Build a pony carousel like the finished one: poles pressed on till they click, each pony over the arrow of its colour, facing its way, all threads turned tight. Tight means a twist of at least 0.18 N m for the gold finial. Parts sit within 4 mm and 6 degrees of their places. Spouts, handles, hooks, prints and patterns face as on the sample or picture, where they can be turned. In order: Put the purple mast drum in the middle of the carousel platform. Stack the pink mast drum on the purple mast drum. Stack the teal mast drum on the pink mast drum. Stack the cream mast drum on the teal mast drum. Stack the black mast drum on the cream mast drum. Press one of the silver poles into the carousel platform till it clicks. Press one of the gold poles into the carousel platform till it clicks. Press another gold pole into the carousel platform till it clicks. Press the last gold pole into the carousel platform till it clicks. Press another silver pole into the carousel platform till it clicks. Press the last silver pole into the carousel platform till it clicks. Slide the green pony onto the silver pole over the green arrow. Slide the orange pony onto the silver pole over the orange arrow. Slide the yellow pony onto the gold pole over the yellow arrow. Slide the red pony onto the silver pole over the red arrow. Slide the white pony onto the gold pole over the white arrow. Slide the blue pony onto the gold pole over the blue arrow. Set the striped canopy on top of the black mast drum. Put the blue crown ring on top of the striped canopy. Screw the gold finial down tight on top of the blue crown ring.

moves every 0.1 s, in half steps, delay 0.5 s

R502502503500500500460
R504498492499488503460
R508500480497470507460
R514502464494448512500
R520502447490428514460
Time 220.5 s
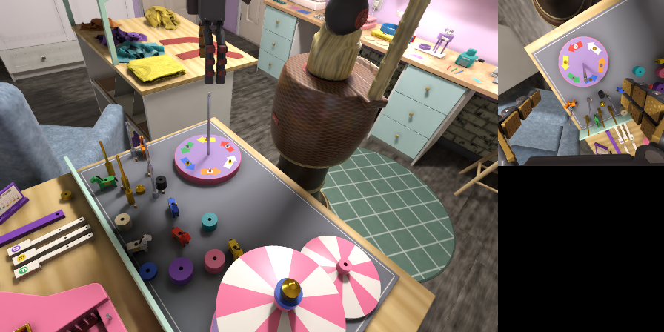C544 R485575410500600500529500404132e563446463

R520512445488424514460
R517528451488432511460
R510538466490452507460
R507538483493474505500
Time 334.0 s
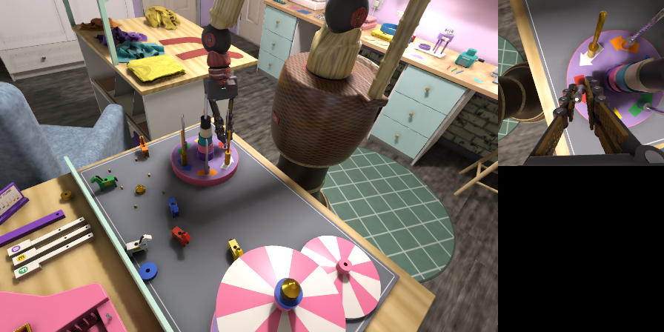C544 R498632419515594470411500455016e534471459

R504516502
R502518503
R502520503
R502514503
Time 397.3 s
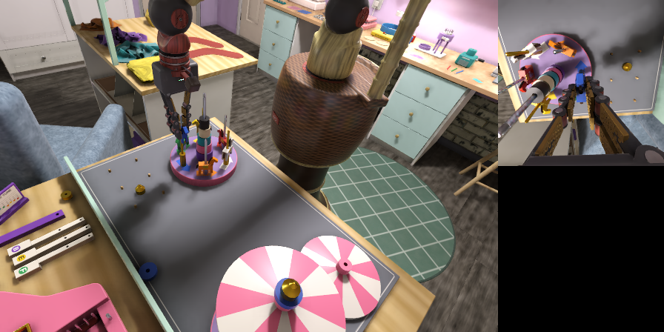C544 R469611394500600500422500437017e536467442

R502516503
R501508502
hold
R504502502
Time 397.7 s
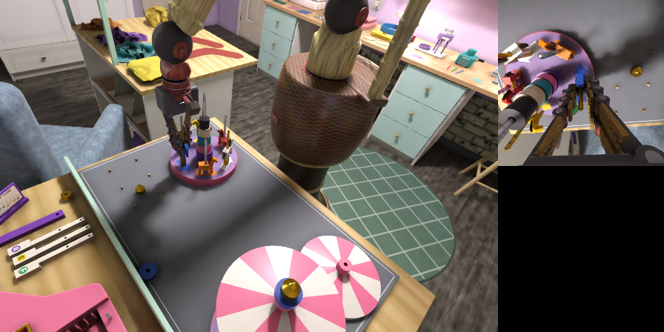C544 R468624393500600500422500437017e530474437

hold
R504502502500498500513
hold
hold
hold
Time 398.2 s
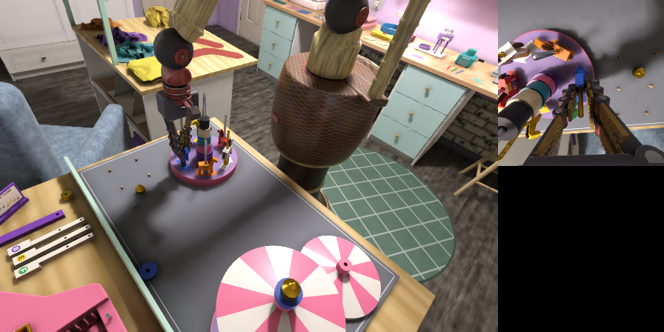C544 R468627393500600500422500437017e529476437

hold
hold
hold
hold
R502494503
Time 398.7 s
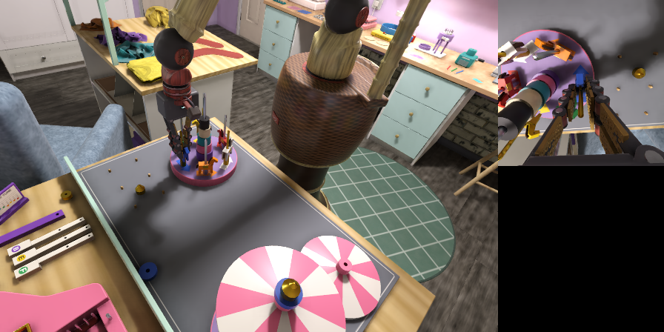C544 R468627393500600500423500436017e529476436

R501472502
R501442502498500501514
R502408499
R505390494500498500500
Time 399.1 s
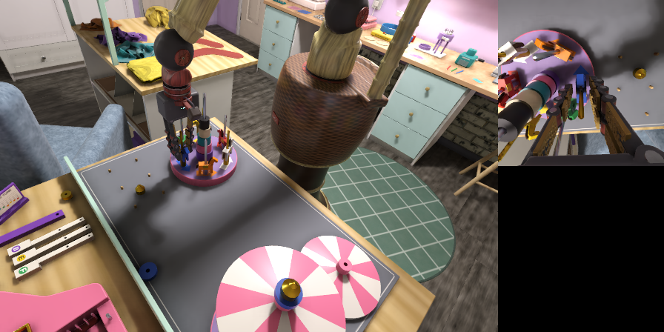C544 R469627393500600500423500436030e529477436

R522400472502486499500
R545428449502472499500
R573462430502462499500
R596488424500454500500
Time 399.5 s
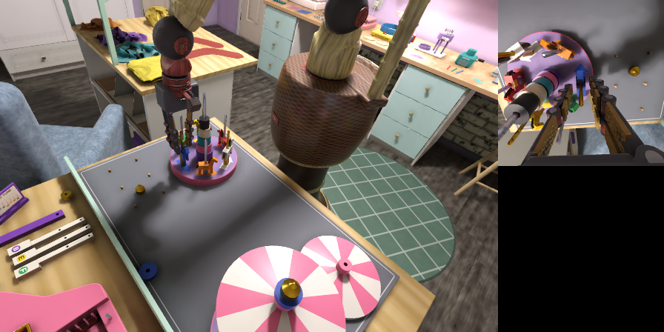C544 R468619393500600499423499436030e531473438

R607500426499450498500
R609500429499450498500
R609500429499452498500
R609500429499452498500
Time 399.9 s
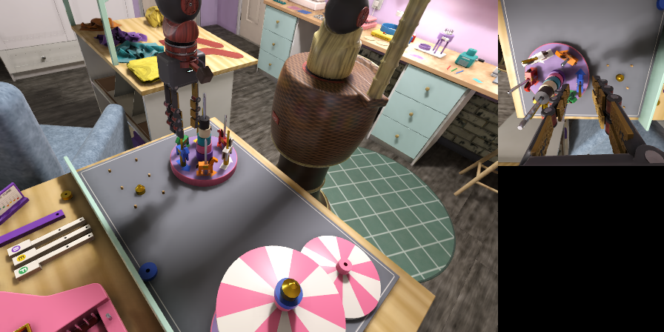C544 R473601388499600499430499429041e541463442

R611500428499452498500
R610500426499450498500
R610500426499450498500
R611502428499452498500
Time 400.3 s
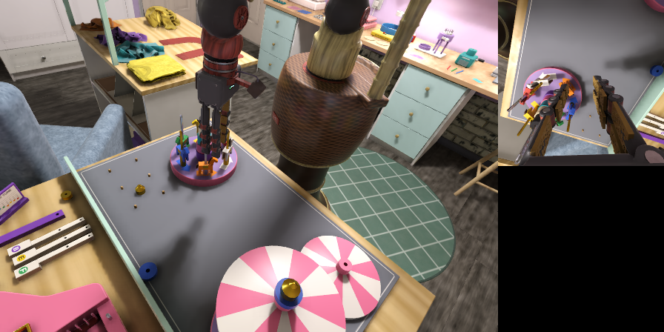C544 R497600370499600500463500407044e552461436

R611502428499452498500
R611502428499452498500
R610502426499452498500
R609504429499452498500
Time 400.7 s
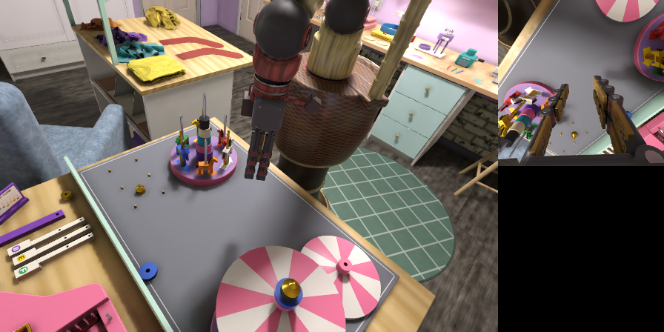C544 R520599354499600500499500400044e561461429

R606514431499452498500
R598528437499456498500
R583552447499464498500
R565572457499472498500
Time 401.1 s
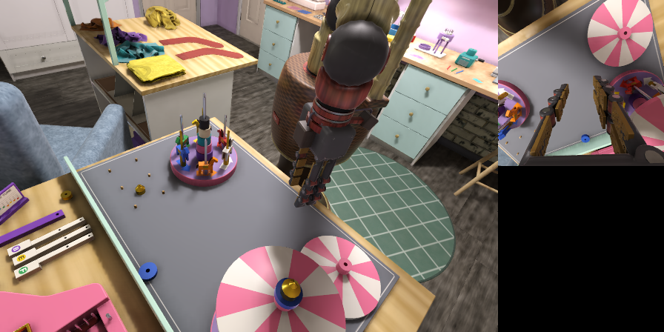C544 R541599340499600500530500405044e571464421

R543584475499480498500
R525582487497488499500
R512566496
R503548501
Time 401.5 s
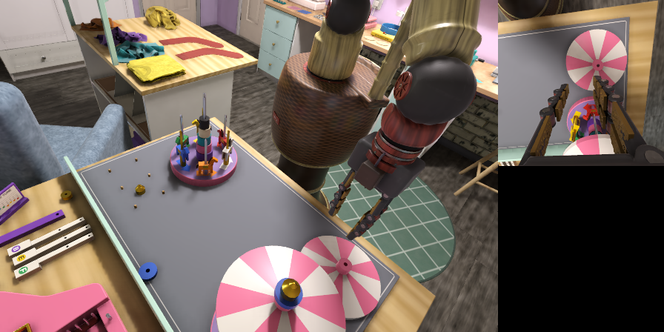C544 R565603324499600500564501423044e580469411

R501530502
R501518502
R502510503
hold
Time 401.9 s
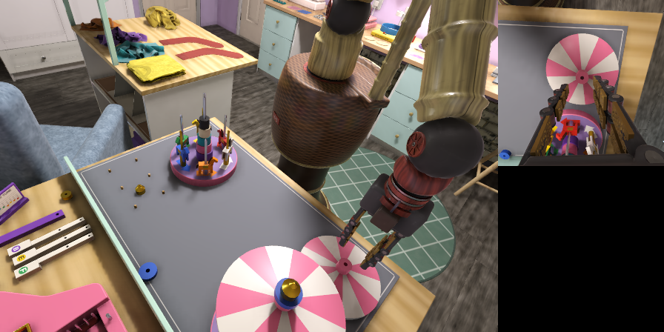C544 R573618318499600500573501432044e584480400

hold
hold
R502520503
R502540503
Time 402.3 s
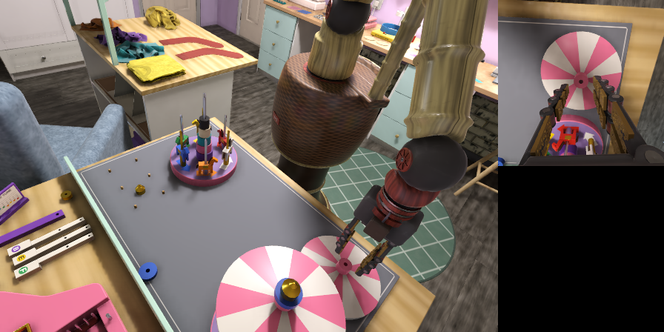C544 R573625318500600499573500432044e583484397

R503546505
R504534502500500500478
R504522502
R502514503
R502508503
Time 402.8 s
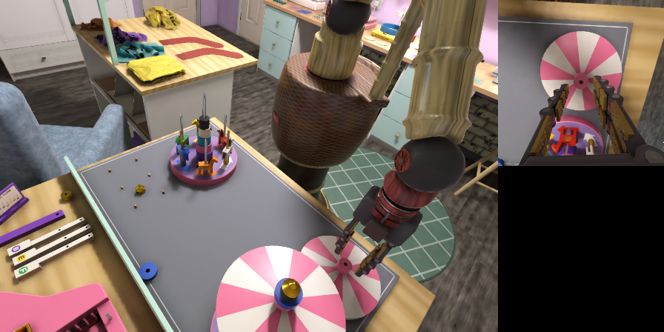C544 R573626318500600499573500432044e583485397

hold
hold
hold
hold
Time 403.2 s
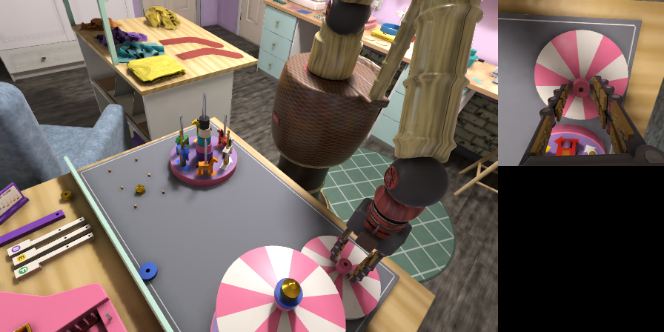C544 R573635318500600500573500432044e583490394

R502500503500500500492
hold
hold
R494476509500498500500
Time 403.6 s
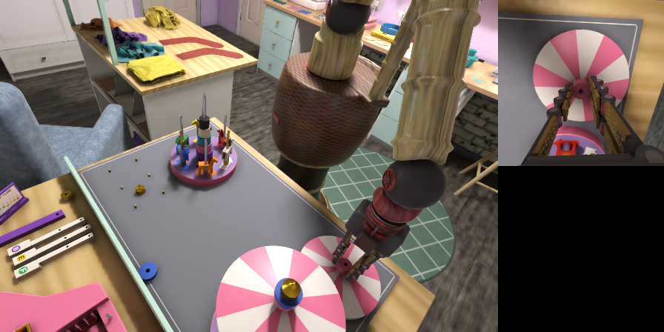C544 R573636318500600500573500432029e583491393

R485450520500494500500
R463428538500486500500
R445422560500480500500
R431424572500474500500
R426430576501472502500
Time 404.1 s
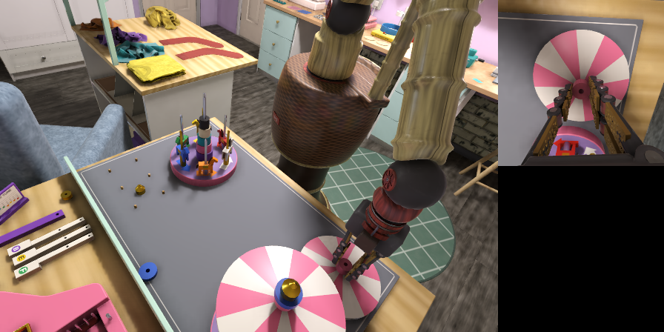C544 R573636318500600500573500432029e583491393

R424434577504472502500
R424434577504472502500
R424434580501472502500
R424434580501470502500
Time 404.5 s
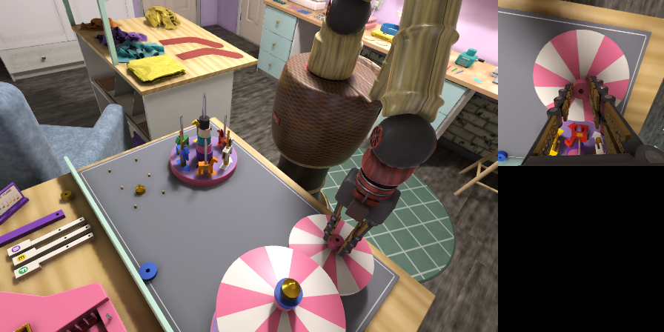C544 R564621327501600498581498441029e579479403

R424434580501470502500
R423434578503472501500
R424434580503472501500
R423434578501472502500
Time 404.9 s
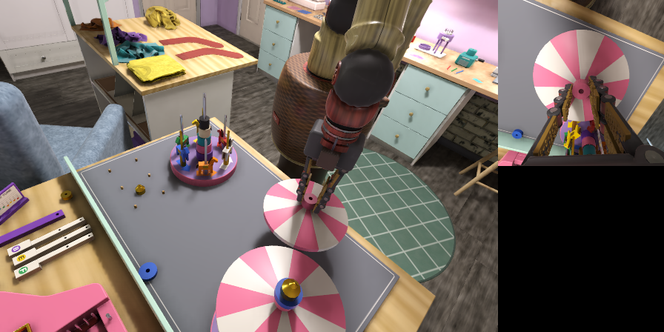C544 R547606344501600499591499459029e573466418

R424434577502472503500
R428436575502472503500
R438446568501476502500
R447454557501480502500
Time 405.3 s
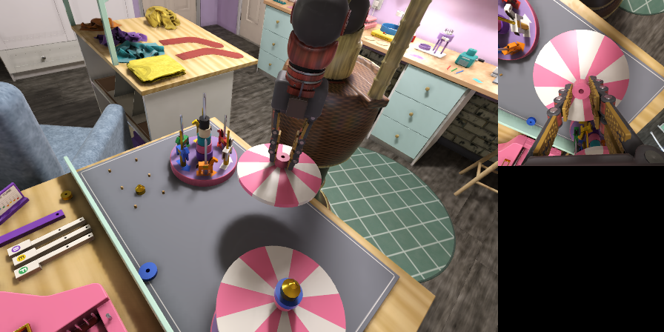C544 R530593360501600499598499480029e569456435

R460466540503484501500
R473476528503490501500
R484484519501494502500
R491488511
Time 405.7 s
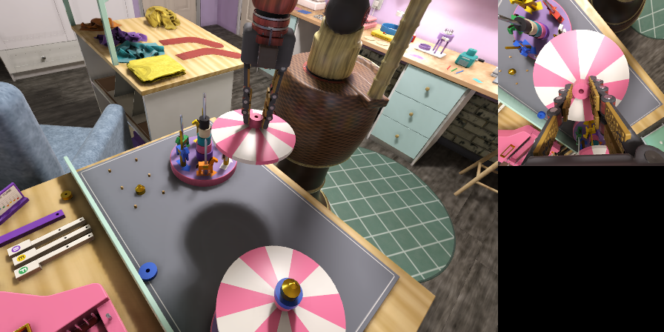C544 R515581375500600499600500498029e568450449

R497494507500498500500
R501498504
hold
hold
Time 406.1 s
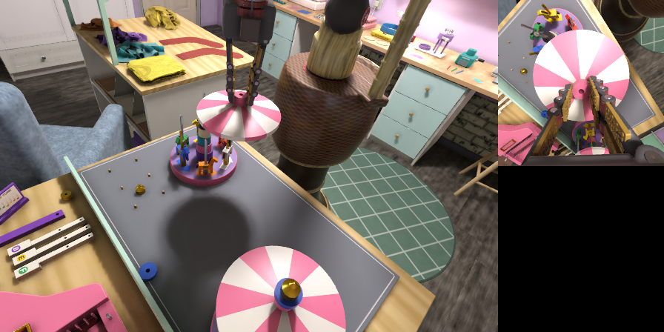C544 R505573384501600500599499510029e568448455

R485498520
R464498540
R446498559
R438500568
